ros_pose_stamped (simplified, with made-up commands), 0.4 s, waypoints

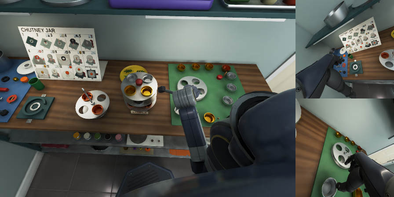R 358 -346 81, -3 -16 -99, 65 -75 10, 43, tips 15 7 125, 15 86 125, 6 44 74, -10 40 66, -22 39 60. L 485 368 393, 0 0 -100, -100 0 0, 96, tips 15 12 123, 21 -106 124, 4 -106 125, -13 -107 122, -28 -104 102. Base. Head -22 57. Camera 97 -25 656, 50 -21 -84, -38 -92 0
right_pose: {position: {x: 0.3576, y: -0.3460, z: 0.0807}, orientation: {x: 0.935, y: 0.344, z: -0.040, w: 0.069}}
right_gripper: {position: 0.0427}
right_thumb: {thumb_x: 0.0150, thumb_y: 0.0070, thumb_z: 0.1246}
right_index: {index_x: 0.0149, index_y: 0.0859, index_z: 0.1254}
right_middle: {middle_x: 0.0064, middle_y: 0.0435, middle_z: 0.0744}
right_ring: {ring_x: -0.0097, ring_y: 0.0399, ring_z: 0.0658}
right_little: {little_x: -0.0216, little_y: 0.0386, little_z: 0.0596}
left_pose: {position: {x: 0.4849, y: 0.3677, z: 0.3934}, orientation: {x: 0.707, y: -0.707, z: 0.000, w: 0.002}}
left_gripper: {position: 0.0960}
left_thumb: {thumb_x: 0.0151, thumb_y: 0.0120, thumb_z: 0.1231}
left_index: {index_x: 0.0211, index_y: -0.1057, index_z: 0.1242}
left_middle: {middle_x: 0.0040, middle_y: -0.1062, middle_z: 0.1253}
left_ring: {ring_x: -0.0125, ring_y: -0.1069, ring_z: 0.1215}
left_little: {little_x: -0.0281, little_y: -0.1044, little_z: 0.1022}
base: {forward: 0.0000, left: 0.0000, turn_left: 0.000}
head: {pan: -0.392, tilt: 0.996}

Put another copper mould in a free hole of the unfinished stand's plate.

right_pose: {position: {x: 0.2834, y: -0.4787, z: 0.0854}, orientation: {x: 0.958, y: 0.275, z: -0.073, w: 0.032}}
right_gripper: {position: 0.0426}
right_thumb: {thumb_x: 0.0150, thumb_y: 0.0079, thumb_z: 0.1246}
right_index: {index_x: 0.0149, index_y: 0.0864, index_z: 0.1255}
right_middle: {middle_x: 0.0057, middle_y: 0.0437, middle_z: 0.0743}
right_ring: {ring_x: -0.0098, ring_y: 0.0398, ring_z: 0.0657}
right_little: {little_x: -0.0212, little_y: 0.0391, little_z: 0.0593}
left_pose: {position: {x: 0.4848, y: 0.3671, z: 0.3936}, orientation: {x: 0.707, y: -0.707, z: 0.000, w: 0.001}}
base: {forward: -0.0002, left: 0.0000, turn_left: 0.000}
